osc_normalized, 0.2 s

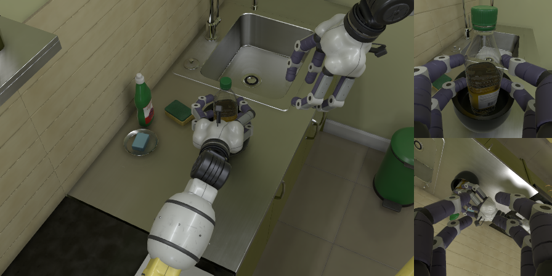R 620 -144 430, 35 15 -92, -80 56 -21, 51, tips 29 -38 235, 29 38 234, -29 38 234, -29 -39 235. L 882 -107 171, 62 -73 -29, -76 -65 1, 72, tips 29 47 234, 29 -51 234, -29 -48 234, -29 50 234. Camera 111 616 1302, 49 -41 -77, -66 -75 -2

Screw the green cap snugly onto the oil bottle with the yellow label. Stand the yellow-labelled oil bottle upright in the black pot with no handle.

[0.000, 0.000, 0.000, 0.000, 0.000, 0.000, 0.50, 0.000, 0.000, 0.000, 0.000, 0.000, 0.000, 0.000, 0.000, 0.000, 0.000, 0.000, 0.000, 0.005, -0.001, -0.034, 0.000, 0.000, 0.000, 0.43, 0.000, 0.000, 0.000, 0.000, 0.000, 0.000, 0.000, 0.000, 0.000, 0.000, 0.000, 0.000]
